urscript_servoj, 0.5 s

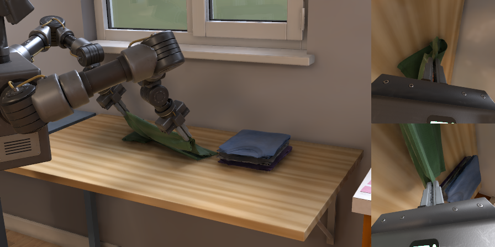R joints 109 13 -115 106 -60 -22 -98, 608 -78 97, 57 10 -82, 81 14 57, 4. L joints 115 47 -122 128 -67 -30 86, 538 335 96, 56 9 -82, 81 14 57, 4. Torso joints 636. Base. Camera -130 -1582 662, 42 86 -30, 89 -45 -4
servoj([1.9079, 0.2225, -2.0145, 1.8489, -1.0474, -0.3865, -1.7148]) # right
rq_move(246) # right
servoj([2.0090, 0.8235, -2.1332, 2.2375, -1.1732, -0.5178, 1.5079]) # left
rq_move(245) # left
set_torso([0.636])
set_base([0.000, 0.000, 0.0000])

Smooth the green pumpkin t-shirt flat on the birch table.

servoj([1.8749, 0.2232, -2.0355, 1.9448, -1.0662, -0.4724, -1.6299]) # right
servoj([1.9745, 0.8018, -2.1873, 2.3257, -1.1751, -0.6175, 1.6117]) # left
rq_move(246) # left
set_torso([0.635])
set_base([0.000, 0.000, -0.0005])
